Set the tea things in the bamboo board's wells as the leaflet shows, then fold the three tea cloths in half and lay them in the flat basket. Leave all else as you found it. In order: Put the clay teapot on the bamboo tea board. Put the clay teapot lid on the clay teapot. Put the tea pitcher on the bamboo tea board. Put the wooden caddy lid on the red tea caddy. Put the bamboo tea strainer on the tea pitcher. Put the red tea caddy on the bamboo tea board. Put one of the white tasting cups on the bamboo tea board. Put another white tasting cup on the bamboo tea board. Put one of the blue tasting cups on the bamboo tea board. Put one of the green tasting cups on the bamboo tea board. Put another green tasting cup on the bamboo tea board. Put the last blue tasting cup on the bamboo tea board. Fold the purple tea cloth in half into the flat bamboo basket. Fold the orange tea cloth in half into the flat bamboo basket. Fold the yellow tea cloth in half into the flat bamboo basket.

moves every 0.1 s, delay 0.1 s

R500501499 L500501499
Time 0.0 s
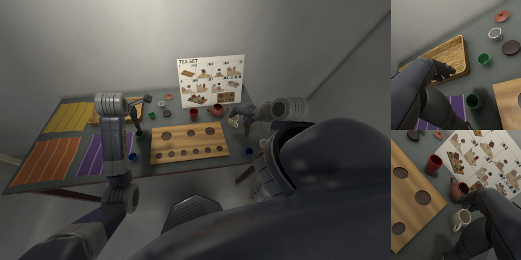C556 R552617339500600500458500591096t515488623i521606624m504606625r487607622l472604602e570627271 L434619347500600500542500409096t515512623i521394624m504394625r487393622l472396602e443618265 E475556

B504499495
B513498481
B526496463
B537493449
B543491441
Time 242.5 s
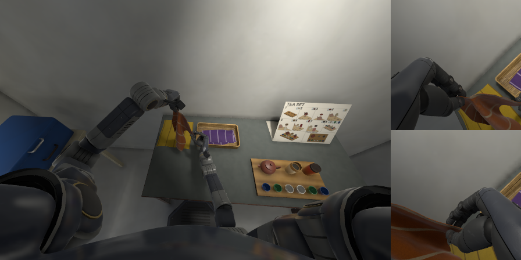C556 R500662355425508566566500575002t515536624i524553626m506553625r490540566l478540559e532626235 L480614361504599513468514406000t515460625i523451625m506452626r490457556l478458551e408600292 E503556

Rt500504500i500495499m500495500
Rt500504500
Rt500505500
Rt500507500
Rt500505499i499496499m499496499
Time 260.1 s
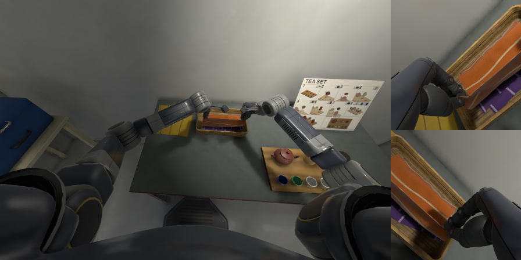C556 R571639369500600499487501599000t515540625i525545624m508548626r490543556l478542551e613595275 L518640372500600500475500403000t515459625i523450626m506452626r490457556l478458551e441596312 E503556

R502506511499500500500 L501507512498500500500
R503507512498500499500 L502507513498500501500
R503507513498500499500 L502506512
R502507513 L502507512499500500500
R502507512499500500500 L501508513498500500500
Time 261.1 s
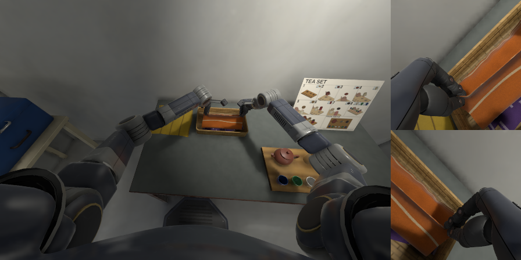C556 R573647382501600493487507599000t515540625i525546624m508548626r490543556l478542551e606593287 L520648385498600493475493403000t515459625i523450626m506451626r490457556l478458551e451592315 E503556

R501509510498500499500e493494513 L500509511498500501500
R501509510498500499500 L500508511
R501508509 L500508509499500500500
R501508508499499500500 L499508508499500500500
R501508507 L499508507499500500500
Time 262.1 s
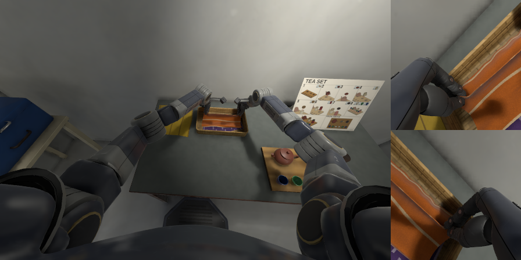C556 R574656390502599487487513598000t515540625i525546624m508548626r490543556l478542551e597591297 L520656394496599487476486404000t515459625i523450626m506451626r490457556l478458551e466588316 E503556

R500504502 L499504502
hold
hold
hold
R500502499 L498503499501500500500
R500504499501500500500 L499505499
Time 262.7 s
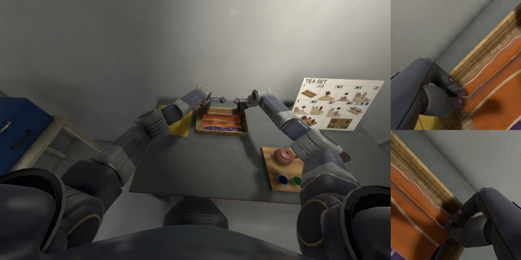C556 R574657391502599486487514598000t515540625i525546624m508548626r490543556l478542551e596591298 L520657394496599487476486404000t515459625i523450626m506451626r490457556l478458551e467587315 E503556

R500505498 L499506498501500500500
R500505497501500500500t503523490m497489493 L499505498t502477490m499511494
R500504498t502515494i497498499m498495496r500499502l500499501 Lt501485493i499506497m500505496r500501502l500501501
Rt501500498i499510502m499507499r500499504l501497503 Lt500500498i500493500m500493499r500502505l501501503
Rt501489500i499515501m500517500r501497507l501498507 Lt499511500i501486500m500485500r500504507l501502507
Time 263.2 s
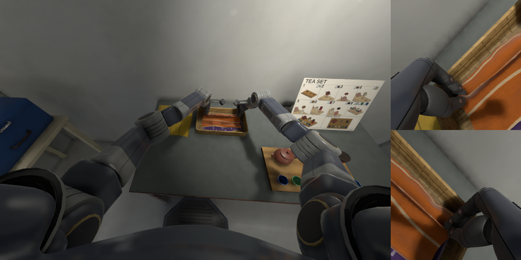C556 R574659390502599487487513598000t514540624i524548625m507549625r490542558l478540552e596592297 L520659394496599488476487404000t517459624i524448626m507450625r490458558l478459552e467588315 E503556

Rt501487500i499519500m500517500r500498508 Lt498514500i500486500m499484500r500502507l501502506
Ri499510498m500513501r500499505l500500504 Li499489500m499488500
Rt500495500i500508500m500504500r500500502l500500502 L500500498t500505500i499496500m499496500r500499503l500501502
Rt500499500r500500501 Lr500500502l500500502
Ri500502501r500500501
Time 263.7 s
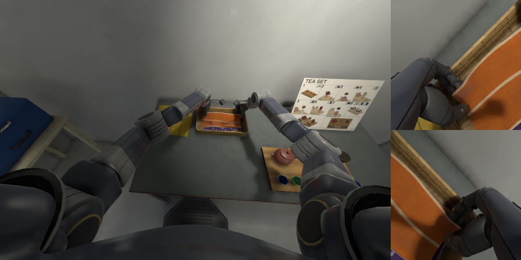C556 R574659391502599488487513598024t515527624i524565625m507566625r490540565l478539559e596592297 L520659394496599488476487404023t515472624i523434625m506434625r490460566l479461559e467588315 E503556

Rt500501500
R499499499 L500499499
R500495499501500500500m500499500 L500495499501500499500
R500490498502500500500 L500490499502500499500
R500487498502500501500 L499488498503500500500e487498503
R499486498502500501500 L499486498503500500500
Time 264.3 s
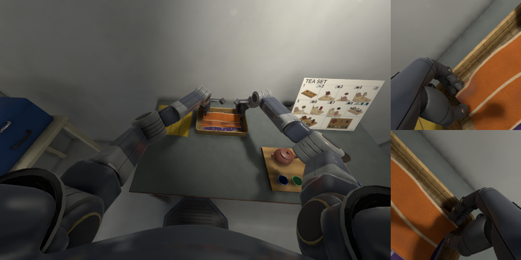C556 R574656390501599490487510599022t515528624i523566626m507565625r490540566l478539559e598591295 L520656394497599490476490404023t515472624i523435625m506434625r490460566l479461560e463588316 E503556

R500486497503500500500 L499486497502500499500
R499486496503499500500t500496500i500504500m500504500 L499485496502500499500t500504500i500496500m500496500
R499484493503500501500t500487500i500512500m500513500e511496493 L498484493503500499500t500512500i500487500m500487500
R499481491503500500500t500482500i500518500m500519500 L499481490503500499500t500518500i500482500m500482500
R499479488503500500500t500485500 L499480488503500499500
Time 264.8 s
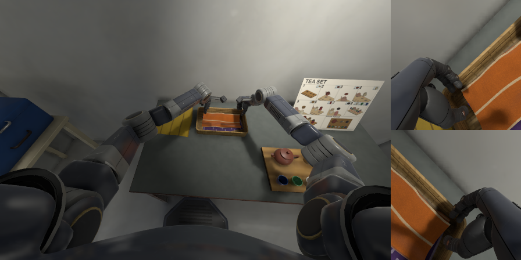C556 R574647388501600495487505599045t515518624i523577626m507577625r490540566l478539559e604590291 L520647391499600495476495403044t515482624i523423626m506423626r490460566l479461560e455589316 E503556

R499480487503500501500 L499481488503500499500
R499484490503500501500 L498485489503500500500
R499489493502500500500 L499489492502500500500
R499495496501500500500 L500494496
hold
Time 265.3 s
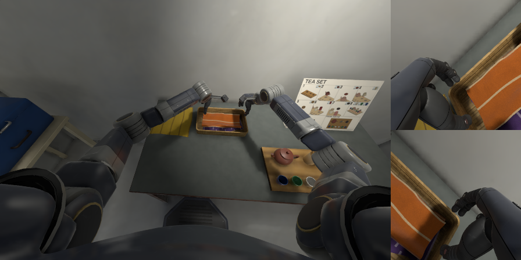C556 R573639384500600500487500599061t515509624i523584626m507585625r490540566l478539559e608591286 L520640387499600500476500403060t515491624i523416625m506416625r490460566l479461560e449590316 E503556

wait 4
R499500499
hold
hold
hold
R493500498t500494500i500506500m500506500 L493501498t500506500i500494500m500494500
R486500497 L486501497
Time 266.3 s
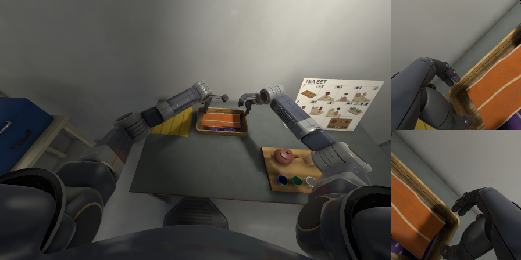C556 R572639384500600500487500599063t515508624i523585626m507586625r490540566l478539559e608591286 L519640387499600500476500403062t515492624i523415626m506415625r490460566l479461560e448590316 E503556

R476501496e496500506 L477501497e478503496
R468501494e493501508 L470501495500501500500
R460501493500501500500e489503510 L461501494
R453501492e485503513 L455501493500501500500
R450501491e483503515 L452501493
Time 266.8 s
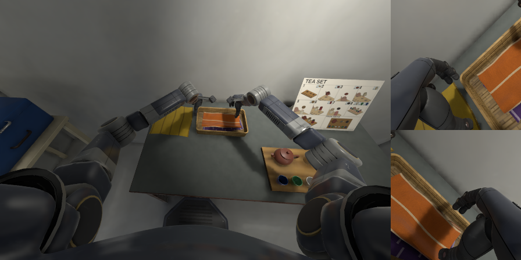C556 R554639381500600500487500599072t515503624i523590626m507591625r490540566l478539559e603592291 L501639385499600500475500403071t515497624i523410625m506410625r490460566l479461560e432594311 E503556

R450501491e480503516 L451501492
R450501491500501500500e478502517 L451501492500501500500
R450500491e476501517 L451502492
R450501491e473501517 L451502493
R451501492e471500517 L452501493
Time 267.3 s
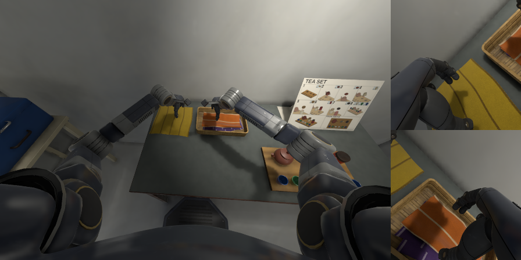C556 R526640377500600500488500599072t515503624i523590626m507591625r490540566l478539559e591593300 L474640381500600501473500404071t515497624i523410625m506410625r490460566l479461560e414598298 E503556

R451501492500501500500e469499517 L452501493500501500500
R450501491e467498516 L452501493
R450501491e465497515 L452501492
R452501491e464497513 L453502492500501500500
R458505492501501500500e467498509 L459506493
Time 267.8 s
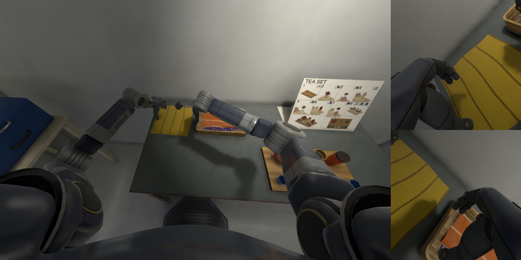C556 R502640373500600500489500599072t515503624i523590626m507591625r490540566l478539559e576592307 L451640378500600501472501404071t515497624i523410625m506410625r490460566l479461560e404599288 E503556

R465509493e471500505 L468511494
R477516494e479503501 L479516495
R486521494500501501500 L487520495
R494523495 L494523495
R498523495500501500500 L498523496
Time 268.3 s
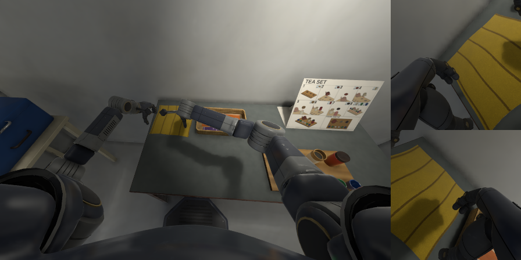C556 R487649369500600500491500600072t515503624i523590626m507591625r490540566l478539559e562594309 L437650375500600501472501404071t515497624i523410625m506410625r490460566l479461560e401603278 E503556

R500519497 L500518497500500500500
R500515498 L500513497
R500508498 L501507498
hold
R501500499
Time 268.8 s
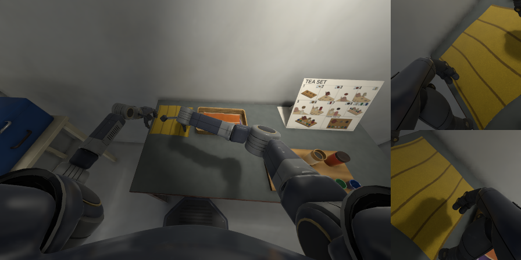C556 R487655369500600500492500600072t515503624i523590626m507591625r490540566l478539559e560597307 L437656374500600501472500404071t515497624i523410625m506410625r490460566l479461560e402605276 E503556

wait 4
R501500499
hold
hold
hold
R501506500 L500505499
R501511500 L501511500
R501515500 L502516501501500500500
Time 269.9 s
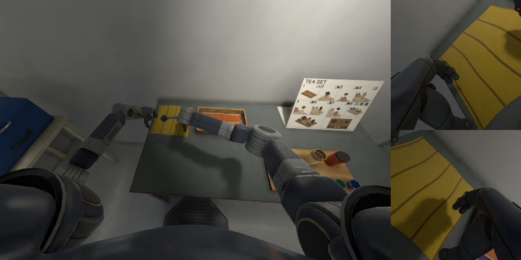C556 R488657369500600500492500600072t515503624i523590626m507591625r490540566l478539559e560597307 L437657374500600500472500404071t515497624i523410625m506410625r490460566l479461560e403606276 E503556

R501517501501500499500 L502517501501500501500
R502518502e495502500 L501518501501500501500
R502517501 L501517501501500501500
R501513500 L501513500
R500510499500500499500 L501508500501500500500
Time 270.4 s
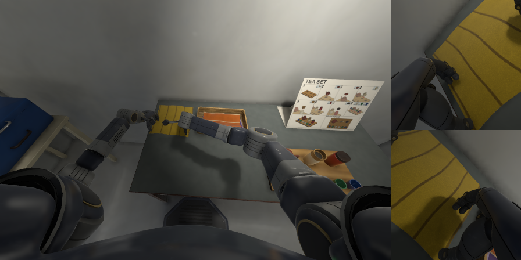C556 R488665370501600501492499600072t515503624i523590626m507591625r490540566l478539559e558599306 L438666375499600502472501404071t515497624i523410625m506410625r490460566l479461560e406609276 E503556

R500506500 L501506500
R501504500 L501505499
R501504499 L500504499
R501504499 L500503499
hold
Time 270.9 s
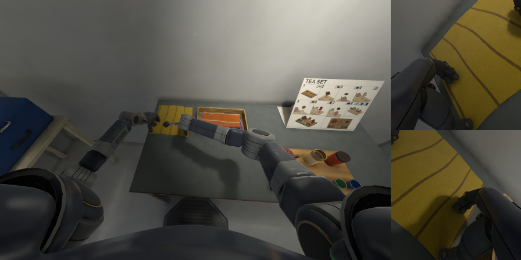C556 R488668370502600500492500600072t515503624i523590626m507591625r490540566l478539559e557599305 L438668376499600502472502404071t515497624i523410625m506410625r490460566l479461560e406609276 E503556

R500501499
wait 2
Rm499500500 L500502499
Rt500505500i500498500m499496500 L500502500501500500500t500495500i500504500m500504500
R500501501t500506500i500497500m500495500 L501502501t500494500m500505500
R500501502m500495500 L501502502i500505500m500505500
R501501502t500505500i500497500m500495500 L501502503t500498500i500505500m500505500
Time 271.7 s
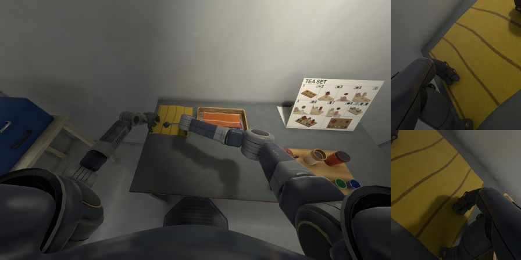C556 R488668371502600501492500600066t515507624i523588626m506587625r490540566l478539559e556599306 L438668376499600502472502404067t515497624i523414625m506414625r490460566l479461560e407609277 E503556

R501501503t500505500i500497500m500495500 L501502503i500505500m500505500
R501501503t500505500i500497500m500495500 L501502503i500505500m500505500
R501501503t500505500i500496500m500495500 L500502502i500505500m500505500
R501501502t500505500i500496500m500495500 L500502502i500505500m500505500
R501501502i500496500m500495500 L500502503i500505500m500505500e499497504
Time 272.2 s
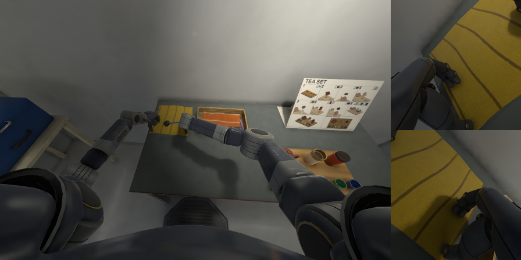C556 R488668372502600501492500600054t515512624i523582626m506580625r490540566l478539559e556599306 L438668378499600503472502404062t515498624i523422626m507420625r490460566l479461560e407609278 E503556

R501501503t500504500i500496500m500495500 L500502503i500505500m500505500
R501501503t500504500i500495500m500495500 L500502503i500505500m500505500
R501501502t500504500i500495500m500495500 L500502503i500505500m500505500
R501501502501500500500t500504500i500494500m500495500 L500502503i500506500m500505500
R501501502t500505500i500494500m500495500 L500502502i500506500m500505500
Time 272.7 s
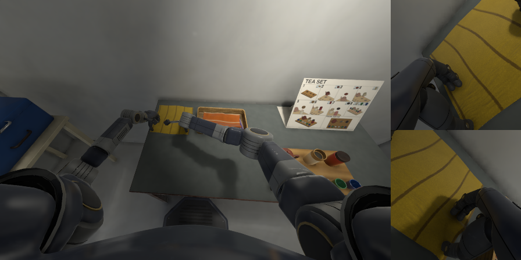C556 R489668374502600501492499600043t515516624i524575626m506572625r490540566l478539559e555599306 L438668380499600503472502404055t515498624i524429626m507427625r490460566l479461560e407608280 E503556

R500502502i500494500m500495500 L500502502i500506500m500505500
R500502503t500505500i500494500m500495500 L500502503i500506500m499506500
R501502503t500501500i500493500m500495500 L500502503i500507500m499506500
R501502503i500493500m500495500 L500502502i500507500m500506500
R501502503i500493500m500495500 L500502502i500508499m500506499
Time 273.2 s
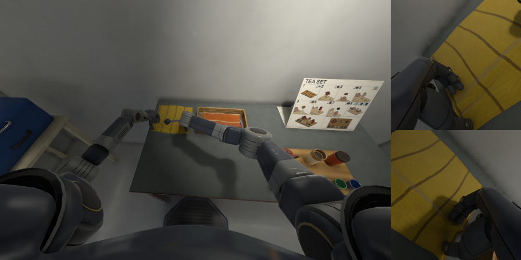C556 R489668375502600501492499600037t515514625i524566626m506565626r490540566l478539559e554598306 L439668381499600503472503404046t515497624i524436626m506436626r490460566l479461560e407607282 E503556

R501502503i500493500m500495500 L500503502i499509499m500506500
R501502502i500492500m500495500 L500503502i499508499m500505500
R501502502i500492499m500494500 L499503502i499503499m500505500
R501502502i499491499m500494500 L499503502m500505500
R501502502i499491499m500494500 L499503502m500505500
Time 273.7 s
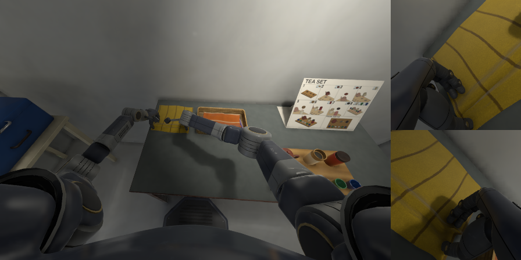C556 R489668377502600501492499600027t515515625i524556626m506557626r490540566l478539559e553598307 L439668383499600503472503404039t516497624i524442625m506444625r490460566l479461560e408607283 E503556

R501502502i499493499m500494499 L500502502m500505500
R501502502i500493498m500494499 L500502502m500506500
R501502502m500494500 L500503502m500506499
Rm500495500 L500503501t500495500m500504499
Rt500512499i499499500m500498499 Lt500485500i499504499m499503498r500500499l500500499
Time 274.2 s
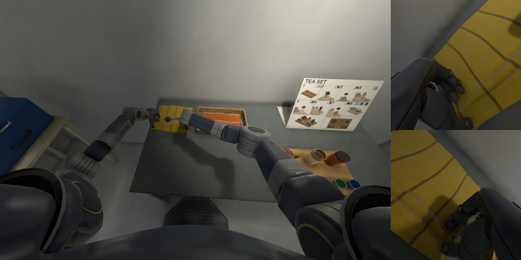C556 R489668379502600501492499600019t515514625i524547624m506549626r490540566l478539559e553597307 L439668384499600503472503404034t515496624i524442625m507451625r490460566l479461560e408606285 E503556

Rt501520497i498495498m499495496r500501498l501500498 Lt501476498i499508497m499506496r500500497l501500497
Rt502527494i497491496m499491494r500500497 Lt501470497i498511496m499509495
Rt502525494i497491496m499491495l501500497 Lt501473496i498510497m499509496r500500497l501500497
Rm499492497r500500497 Lt501482496i499508498m499507498r500500497l501500497
Rt501519495m498491497r500500497l501500498 Lt499507502i502496504m501495505r500500503l500500503
